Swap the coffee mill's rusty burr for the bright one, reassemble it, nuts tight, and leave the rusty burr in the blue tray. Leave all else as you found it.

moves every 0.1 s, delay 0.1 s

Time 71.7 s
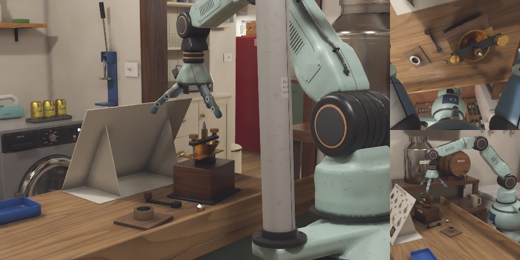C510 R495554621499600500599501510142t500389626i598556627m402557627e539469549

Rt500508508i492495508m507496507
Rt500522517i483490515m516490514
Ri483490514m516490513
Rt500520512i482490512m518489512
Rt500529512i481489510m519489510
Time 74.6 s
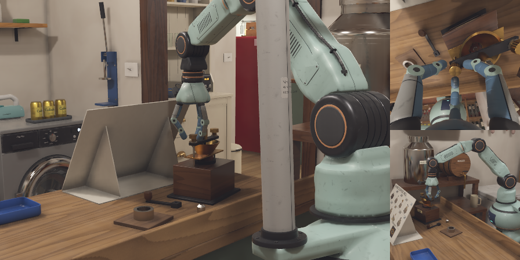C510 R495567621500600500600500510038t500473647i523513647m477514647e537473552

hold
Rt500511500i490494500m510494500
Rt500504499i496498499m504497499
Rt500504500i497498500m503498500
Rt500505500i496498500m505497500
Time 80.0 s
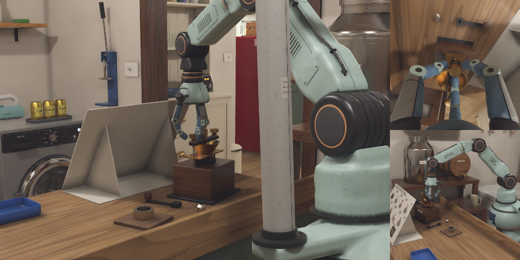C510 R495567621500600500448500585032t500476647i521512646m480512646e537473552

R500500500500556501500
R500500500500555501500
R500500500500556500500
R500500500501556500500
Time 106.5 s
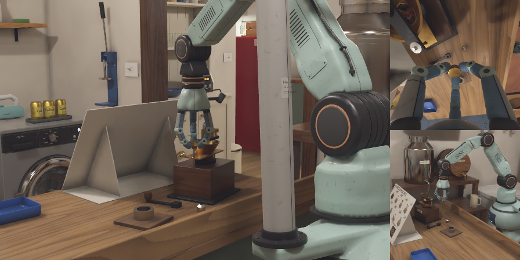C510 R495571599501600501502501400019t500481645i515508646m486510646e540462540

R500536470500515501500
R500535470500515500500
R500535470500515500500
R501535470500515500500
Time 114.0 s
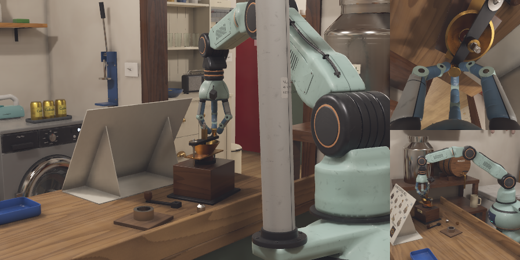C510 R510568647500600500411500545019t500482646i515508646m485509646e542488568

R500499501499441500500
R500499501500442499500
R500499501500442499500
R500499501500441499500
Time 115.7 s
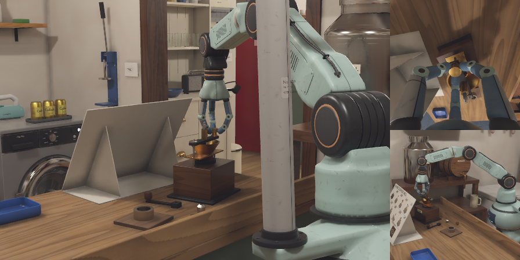C510 R510567647500600500511500401022t500482646i517510647m485511646e542488568

R500500500500555500500
R500500500500556500500t500499500i502502500m498501500
R500500500501556501500t500499500m498501500
R500500500501556501500
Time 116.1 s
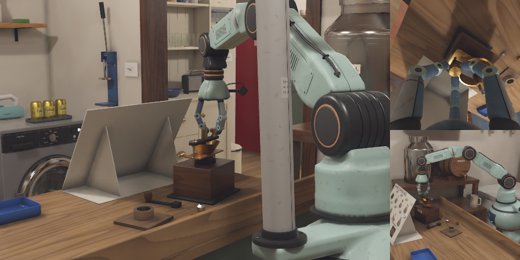C510 R510567647500600500439500420029t500477646i520511647m481511646e542488568

R500500500500557500500
R500500500499556500500
R500500500500556501500
R500500500500556501500
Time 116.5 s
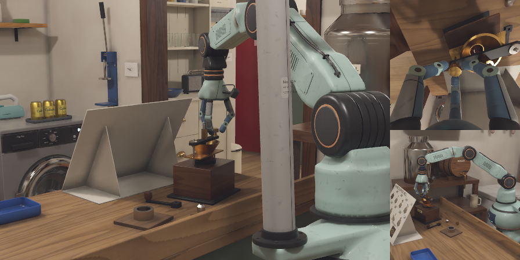C510 R510567647500600500400500493031t500477646i520512647m480512646e542488568

R500500500500556501500
R500501500500557500500
R500500500500557500500
R500500500500556501500
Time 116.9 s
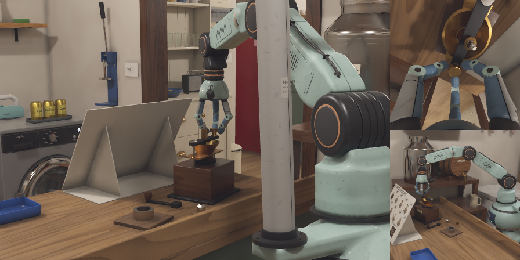C510 R510567647500600500429500571031t500476646i520512647m480512646e542488568

R500500500500556501500
R500500500500555500500
R500500500500556500500
R500500500501557500500
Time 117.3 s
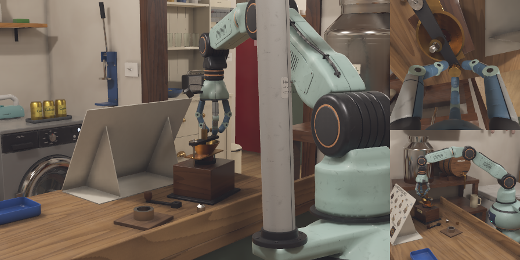C510 R510567647500600500505500600031t500476646i520512647m480512646e542488568

R500500500501556500500
R500500500500556501500
R500500500500556501500
R500500500500557501500
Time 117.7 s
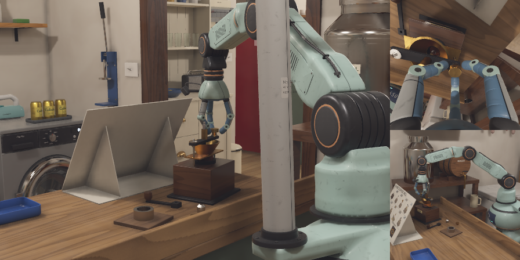C510 R510567647500600500579500562031t500476646i520512647m480512646e542488568

R500500500500557500500
R500500500500556500500
R500500500501556500500
R500500500501553500500
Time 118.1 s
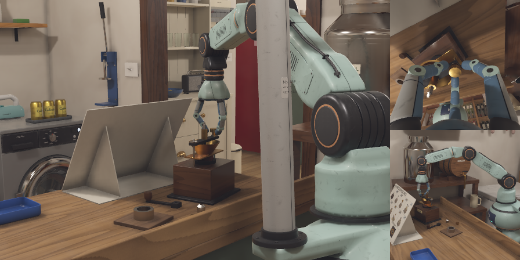C510 R510568647500600500598500482031t500476646i520512647m480512646e542488568

R500500500500533500500
hold
hold
hold
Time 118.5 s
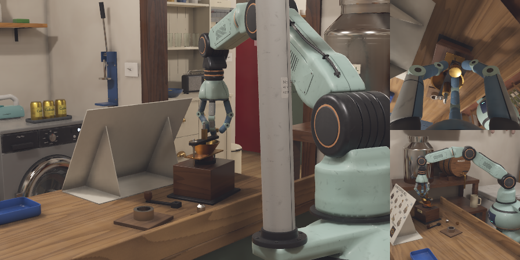C510 R510567647500600500577500436031t500476646i520512647m480512646e542488568

Rt500504500i496497500m504497500
hold
Rt500504500i495497500m504497500
Rt500504500i495497500m504498500
Rt500504501i499500500m501500500
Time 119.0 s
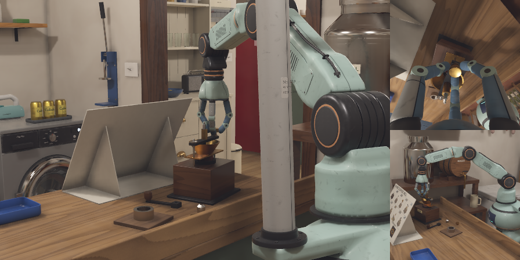C510 R510567647500600500577500436024t500480646i517510647m483510647e542488568

Rt500501499i496498498m504498498
Rt500505497i490494495m510494495
Rt500510495i485491492m515491492
R500500500500488500500t500511495i484491491m515491492
R499500500500465500500m515492492
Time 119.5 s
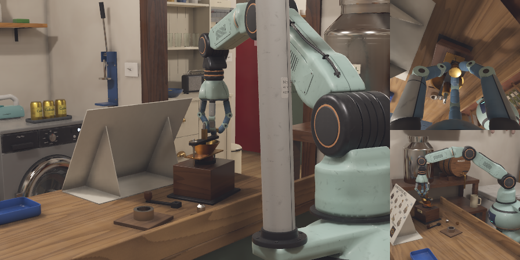C510 R510568647500600500577500436020t500482646i515508647m484509646e542488568

R499500500500449500500
R500499500500444500500
R500499500500444500500i486491492
R500500500500443500500
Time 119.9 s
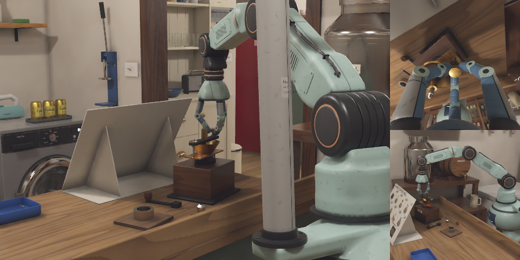C510 R510568647500600500600500497019t500483646i515509646m484508646e542488568

R500500500500443499500
R500499500500444499500
R500500500500444500500
R500500500499444500500
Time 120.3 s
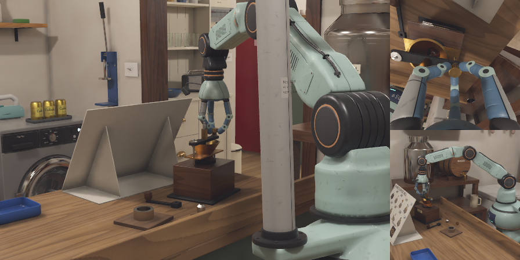C510 R510567647500600500567500574019t500483646i515509646m484508646e542488568

R500499500500443499500
R500500501500443499500
R500500501500444499500
R500499501500444500500m516494492
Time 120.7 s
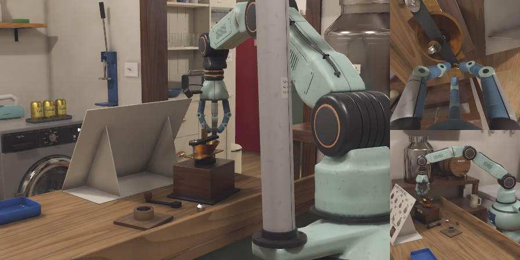C510 R510567647500600500488500599019t500482646i515508646m484508646e542488568

R500500501500443500500
R500500501500443499500
R500500501500443499500
R500500501500443499500
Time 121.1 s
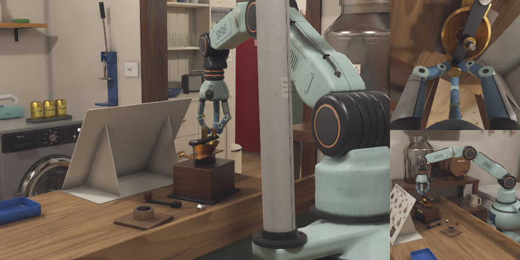C510 R510567647500600500418499557019t500482646i515508646m484509646e542487568

R500499501500444499500
R499499501500444500500
R499500501500443500500
R500500501500443499500
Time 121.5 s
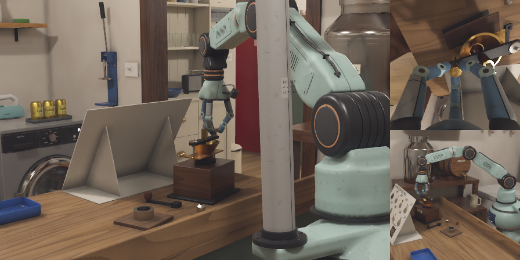C510 R510567647500600500403500475019t500482646i516508646m485509646e542488568

R499500500500444499500
R499500500500444500500
R499499500500443500500
R499499500500443499500
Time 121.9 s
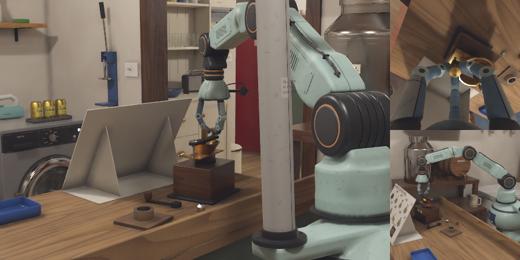C510 R510567647500600500455500411019t500482646i516508646m485509646e542488568

R499500500500457499500
R500500500500479500500i484493492m514492493
hold
hold
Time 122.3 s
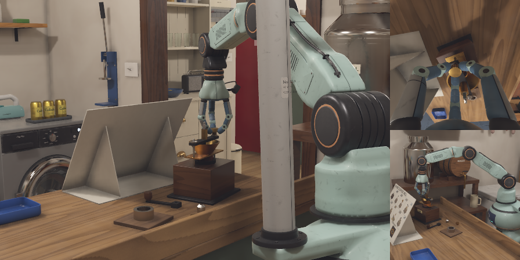C510 R510567647500600500515500401019t500482646i516508646m485509646e542488568

R499500500500502500500t500508496i488494494m511494494
R499500500500507500500t500503499i496498498m504498498
R499500500500526500500t500499500i501501500m499500500
R500500500500545501500t500497500i502502500m497501500
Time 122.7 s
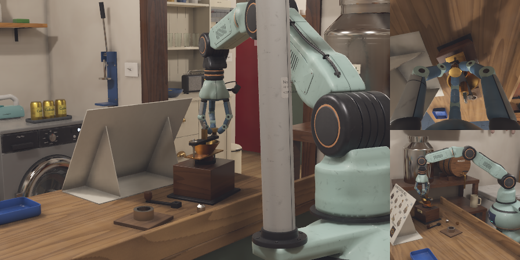C510 R510567647500600500511500401020t500482646i516508647m485509646e542488568

R500500500500554501500t500495500i503503500m496502500
R500500500500556500500
R500500500500557500500t500498500m497501500
R500500500500557500500i501501500
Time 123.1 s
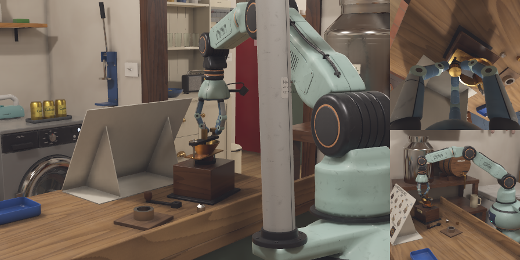C510 R510567647500600500440500420029t500477646i520511647m481511647e542488568

R500500500500556500500
R500500500500556501500t500499500
R500500500500556501500m500501500
R500500500500556500500
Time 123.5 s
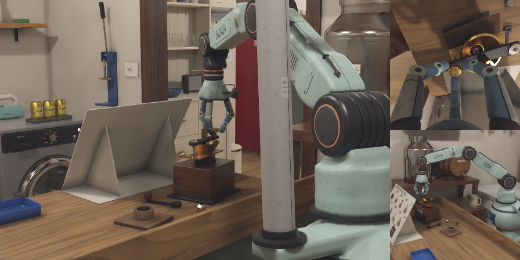C510 R510567647500600500400500493031t500477646i520512647m479511646e542488568

R500500500500556500500
R500500500500556500500
R500500500500557501500
R500501500501557501500
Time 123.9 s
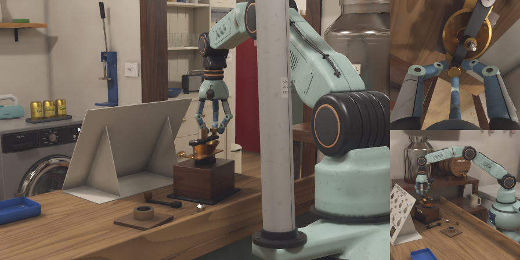C510 R510567647500600500428500570032t500476646i520512647m480512647e542488568

R500500500501557500500
R500500500500556500500
R500500500500555501500
R500500500500556501500
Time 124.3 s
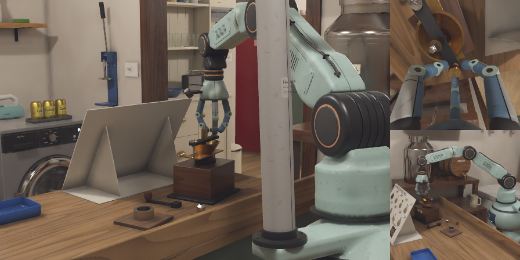C510 R510567647500600500506500600032t500476646i520512647m480512647e542488568

R500500500500557501500
R500500500500556500500
R500500500500556500500
R500500500501557501500
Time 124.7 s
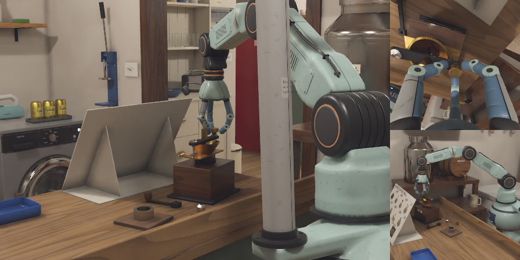C510 R510567647500600500579500562032t500476646i520512647m480512647e542488568

R500500500501557501500
R500500500500556500500
R500500500500556500500
R500500500500553500500
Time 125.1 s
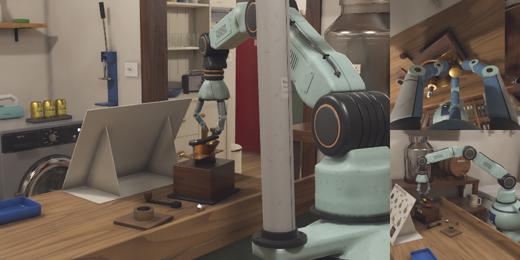C510 R510567647500600500598500481032t500476646i520512647m480512647e542488568

R500500500500533500500
hold
hold
R500500500500500500500
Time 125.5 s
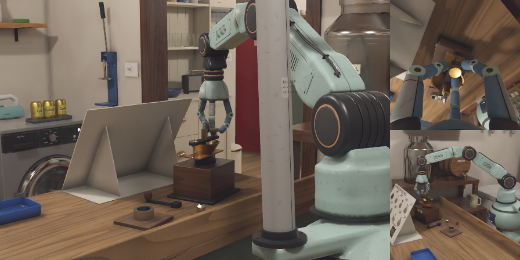C510 R510568647500600500577500436032t500476646i520512647m480512647e542488568

hold
Rt500504500i495497500m504497500
hold
Rt500504501i495497500m504497500
Rt500504501i496498500m504497500
Rt500505500i499500499m501500500
